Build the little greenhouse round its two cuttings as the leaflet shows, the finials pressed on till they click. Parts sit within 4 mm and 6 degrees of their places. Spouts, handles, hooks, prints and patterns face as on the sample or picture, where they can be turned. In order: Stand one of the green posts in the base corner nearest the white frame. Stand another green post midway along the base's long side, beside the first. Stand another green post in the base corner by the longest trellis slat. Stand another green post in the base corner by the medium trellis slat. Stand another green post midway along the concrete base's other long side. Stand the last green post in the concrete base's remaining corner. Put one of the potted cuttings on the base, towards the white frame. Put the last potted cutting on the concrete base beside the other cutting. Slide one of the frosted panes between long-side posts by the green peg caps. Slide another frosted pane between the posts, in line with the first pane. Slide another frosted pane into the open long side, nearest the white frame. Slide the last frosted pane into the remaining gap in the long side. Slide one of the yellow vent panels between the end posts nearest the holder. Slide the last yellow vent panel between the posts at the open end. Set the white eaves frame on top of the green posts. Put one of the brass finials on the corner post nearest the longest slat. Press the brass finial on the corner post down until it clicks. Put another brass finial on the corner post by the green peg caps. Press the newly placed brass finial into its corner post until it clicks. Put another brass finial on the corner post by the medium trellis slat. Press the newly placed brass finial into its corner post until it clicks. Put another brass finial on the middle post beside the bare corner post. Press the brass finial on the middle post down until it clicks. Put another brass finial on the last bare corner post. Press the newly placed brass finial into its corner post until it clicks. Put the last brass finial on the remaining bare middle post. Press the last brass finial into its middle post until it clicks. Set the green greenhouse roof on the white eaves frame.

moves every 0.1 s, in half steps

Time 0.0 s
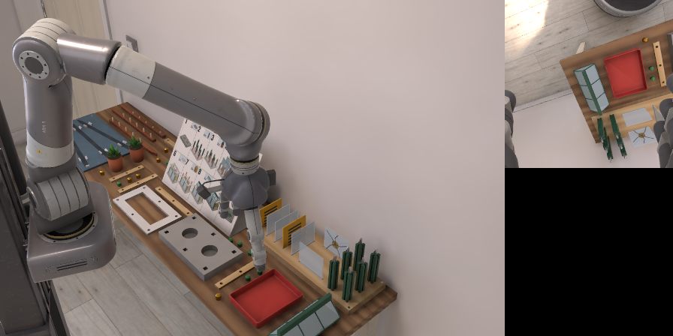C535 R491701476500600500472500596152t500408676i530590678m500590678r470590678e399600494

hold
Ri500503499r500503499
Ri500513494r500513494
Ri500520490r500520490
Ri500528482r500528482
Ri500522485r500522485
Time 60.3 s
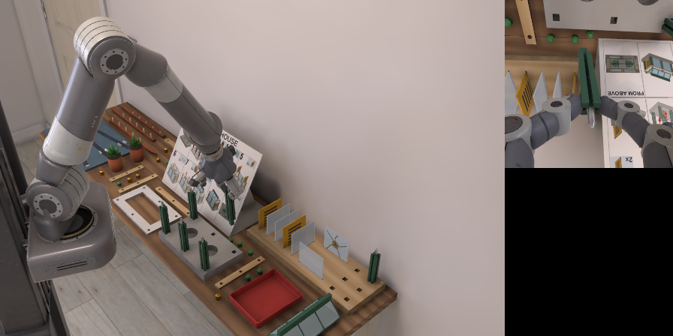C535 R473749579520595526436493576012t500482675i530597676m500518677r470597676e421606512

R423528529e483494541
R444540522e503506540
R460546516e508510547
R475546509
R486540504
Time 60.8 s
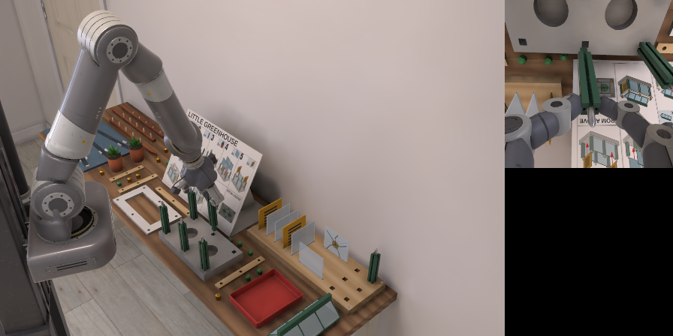C535 R460760584519595526435492576012t500482675i530597676m500518677r470597676e420607526

R496522501
hold
R502498498
hold
hold
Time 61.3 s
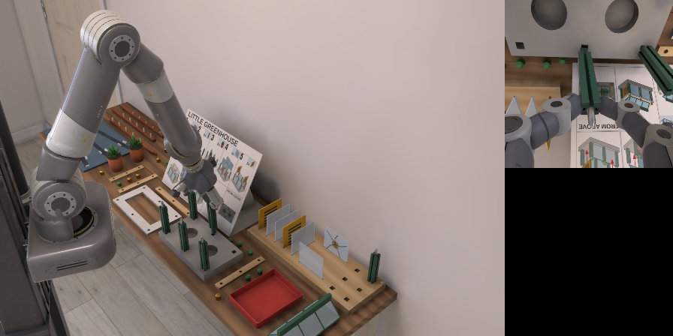C535 R460762584519595526436492576012t500482675i530597676m500518677r470596676e420608530

R500504500503498504500
R500508498
R504510497
R500510500500500502500
R498510500
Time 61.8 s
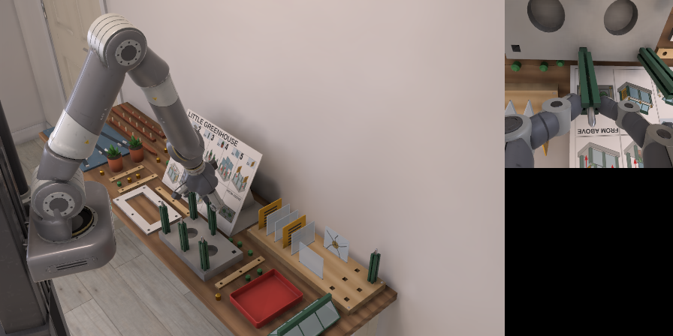C535 R460764584517595527435490576012t500482674i530597676m500518677r470596676e424610528

R500510498
R500512498
R500514500
R500514500500500500500
R500514498
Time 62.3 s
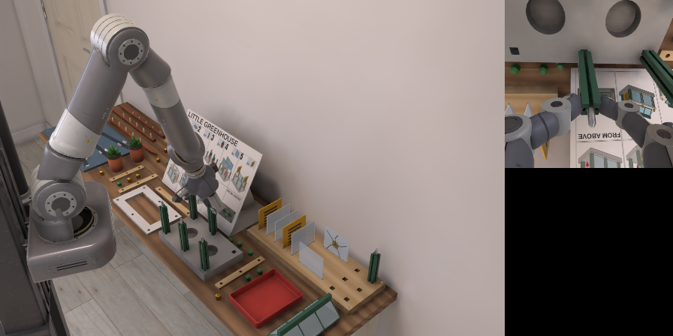C535 R460767583517595527435490575012t500482674i530597676m500518677r470596676e424611532

R498516500
R500516500
R500516500
R500516498
hold
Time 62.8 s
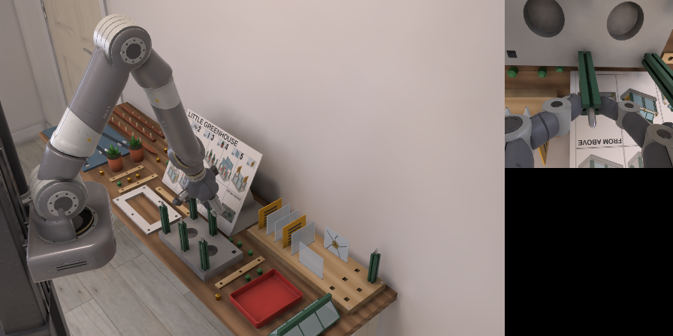C535 R460769583517595527435490575012t500482674i530597676m500518677r470596676e425612536

R500510498t500531483i500499500m500449465r500499500
R500510500
hold
Rt500527487i500499500m500455473r500499500
R500508500t500512495m500479491
R500506500t500499500i500501500m500500501r500501500
R498502500t500498500i500501500m500501500r500501500
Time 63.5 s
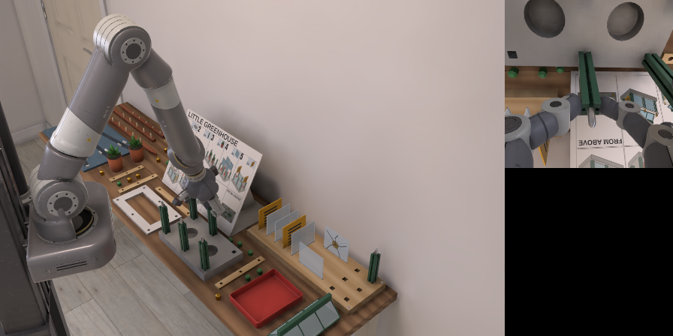C535 R460769583517595527435490575015t500481674i530596676m500519678r470595676e425612535

R498498500t500497500m500502500
R500478502t500497500m500503499
R502452500t500497500
R505440495m500502500e484476427
R509440495t500498500i500511494r500511494e479478436
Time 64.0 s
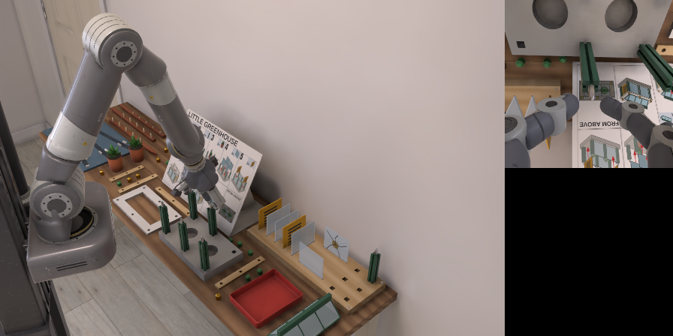C535 R461760583517595527435490576022t500477675i530596676m500522677r470596676e422608525

R512444496t500498501i500529481m500500501r500529481e480482444
R538462485t500501500i500526483m500497499r500526483e501494449
R571484470t500499501i500518486m500500501r500518486e530512452
R592498461t500499501e550524449
R599502458500500500500m500501501e552528449
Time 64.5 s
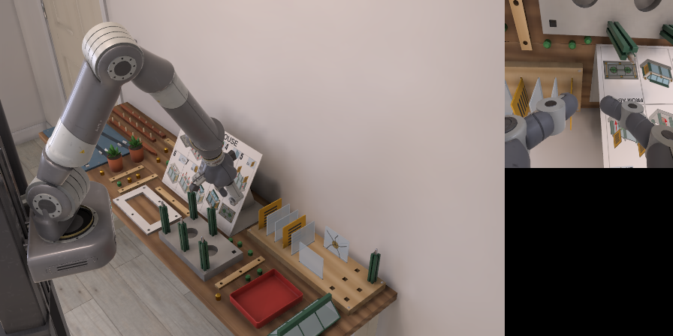C535 R477752576516595527435490575024t500476676i530623658m500523678r470623658e425609510

R599502456
R597502457
R599500456
R599500456
R599502456500502498500
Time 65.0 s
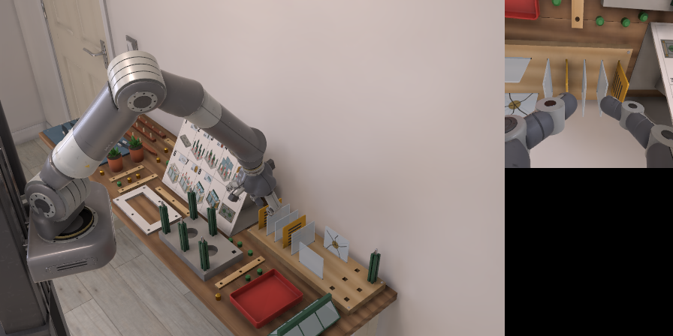C535 R505752564516595527435490575024t500475676i530624657m500523678r470624657e438618497

R599502458
R599500458
R599500456500500498500
R599500456
R599502458
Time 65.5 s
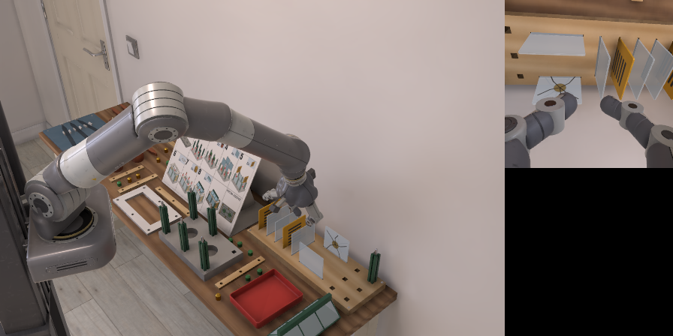C535 R532752551517595527435490575024t500475676i530624657m500523678r470624657e450631489

R597502459498502498500
R599502456
R599500458499500496500
R597500459
R595500459
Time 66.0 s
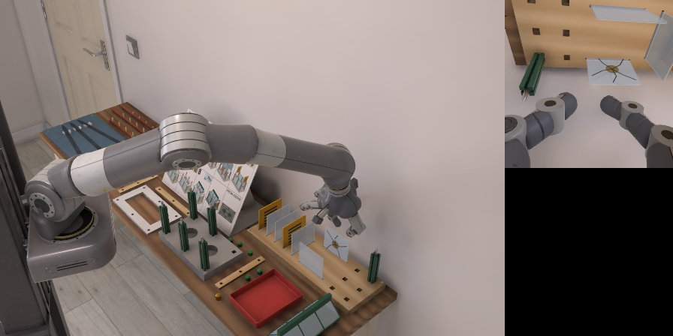C535 R560752539518595526435491575024t500475676i530624657m500523678r470624657e461648487

R594500461
R586506462
R578514467
R557524476
R529536488
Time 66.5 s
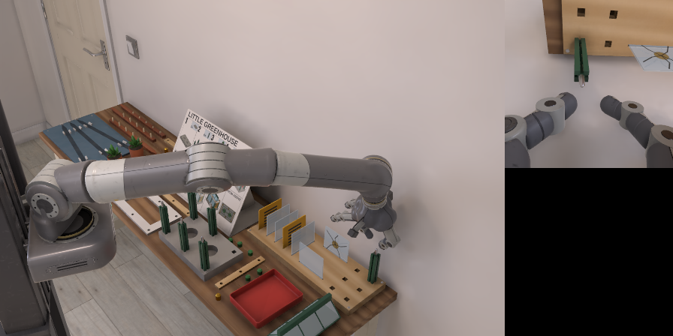C535 R578756531517595527435491575024t500475676i530624657m500523678r470624657e471670495

R510530497
R502512500
hold
hold
R498514500498502498500
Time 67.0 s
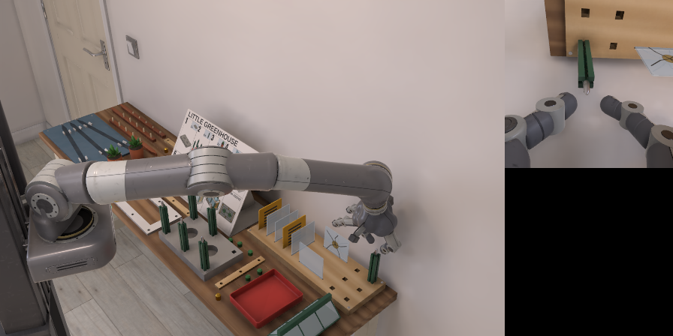C535 R580760530519595526435492576024t500475676i530624657m500523678r470624657e472672495

R498528498
R498536498
R500536498
R500530500
R500518500t500504500m500495500
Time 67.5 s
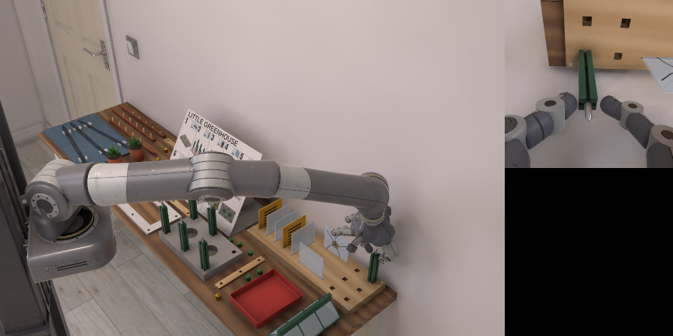C535 R579769530519595525435493576024t500475676i530624657m500523678r470624657e473676495

R500510500t500505500
R500504500t500505500m500494500
R500502500t500505500m500494500
R498502500t500506498i500499501m500489496r500500501
Rt500520491i500497503m500469484r500498503
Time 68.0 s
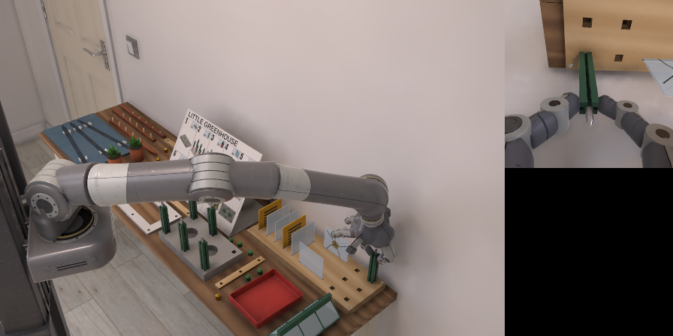C535 R579770530519595525435493576015t500479676i530624657m500518679r470625656e473677495

Rt500532483i500495505m500453470r500493506
R500502500t500535480i500492506m500450465r500493506
Ri500492506m500449465r500492506
R500496500t500534481i500492506r500492506
R500472500i500492505r500492506
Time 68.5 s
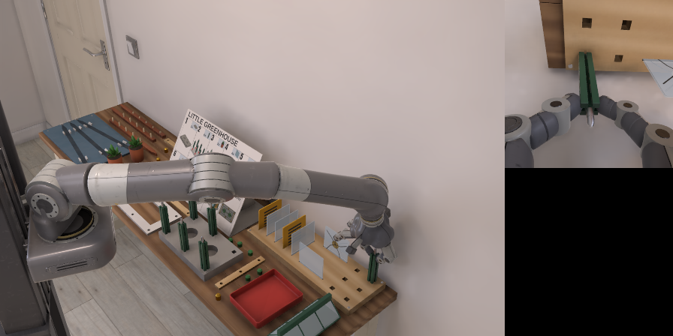C535 R579770530519595525435493576012t500481675i530615664m500517678r470615664e473677495

R500442500i500492505r500492505
R494414501i500492505r500492505
R486400504i500492505r500492505
R467402511i500492504r500492505
R444416518i500492504r500492505
